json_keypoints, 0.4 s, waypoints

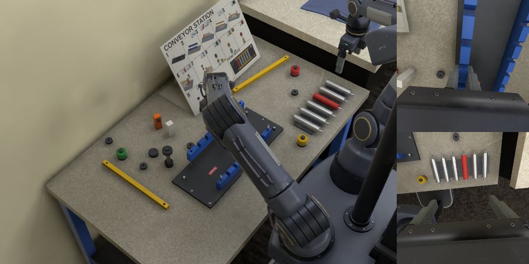R 281 -419 268, 0 0 -100, 0 -100 0, 110. L 526 -19 94, 0 0 -100, -100 -2 0, 16. Base. Camera -188 850 1447, 43 -47 -77, -76 -65 -3
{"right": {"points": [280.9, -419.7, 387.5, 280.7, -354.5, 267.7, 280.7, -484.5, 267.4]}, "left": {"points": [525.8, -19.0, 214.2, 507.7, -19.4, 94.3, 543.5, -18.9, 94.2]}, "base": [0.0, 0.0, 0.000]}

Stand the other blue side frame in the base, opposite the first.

{"right": {"points": [280.9, -419.7, 387.4, 280.8, -354.6, 267.5, 280.8, -484.6, 267.4]}, "left": {"points": [525.8, -19.0, 163.2, 515.7, -19.2, 43.2, 535.7, -18.9, 43.2]}, "base": [0.1, 0.0, -0.001]}
